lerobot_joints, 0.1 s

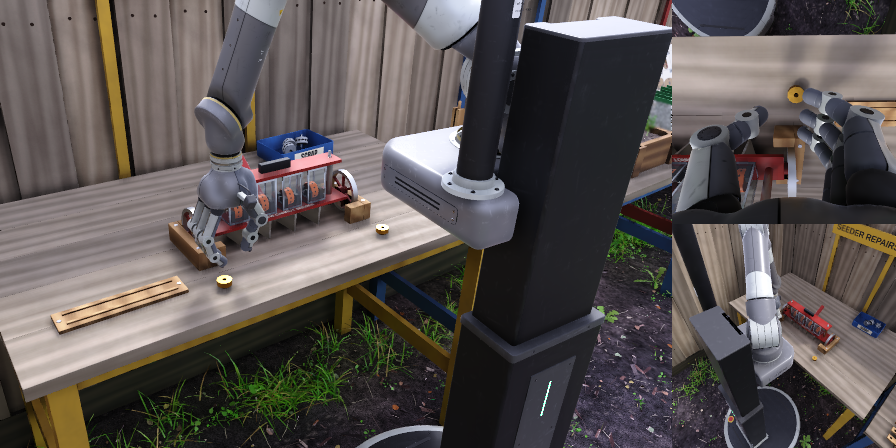R joints -61 45 -15 114 19 28 -71, 376 359 86, 0 -1 -100, -2 100 -1, 43, tips 0 -34 176, 30 32 178, 0 32 178, -30 32 178. Torso joints 899. Base. Camera -634 756 719, 74 -48 -47, -52 -85 4
{"j1.pos": -61.4, "j2.pos": 45.3, "j3.pos": -14.6, "j4.pos": 114.3, "j5.pos": 19.0, "j6.pos": 27.5, "j7.pos": -71.4, "grip.pos": 28, "thumb_x.pos": 0.0, "thumb_y.pos": -34.2, "thumb_z.pos": 175.8, "index_x.pos": 30.3, "index_y.pos": 32.5, "index_z.pos": 177.7, "middle_x.pos": 0.0, "middle_y.pos": 32.1, "middle_z.pos": 177.7, "ring_x.pos": -30.3, "ring_y.pos": 32.3, "ring_z.pos": 178.2, "t1.pos": 898.9, "forward.pos": 0.0, "left.pos": 0.0, "turn_left.pos": 0.0}

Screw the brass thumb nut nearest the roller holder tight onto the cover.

{"j1.pos": -60.1, "j2.pos": 48.6, "j3.pos": -11.2, "j4.pos": 112.2, "j5.pos": 17.8, "j6.pos": 24.3, "j7.pos": -75.0, "grip.pos": 29, "thumb_x.pos": 0.0, "thumb_y.pos": -34.9, "thumb_z.pos": 175.3, "index_x.pos": 30.3, "index_y.pos": 32.0, "index_z.pos": 177.6, "middle_x.pos": 0.0, "middle_y.pos": 32.2, "middle_z.pos": 177.7, "ring_x.pos": -30.3, "ring_y.pos": 32.1, "ring_z.pos": 177.8, "t1.pos": 898.9, "forward.pos": -0.1, "left.pos": 0.0, "turn_left.pos": 0.0}
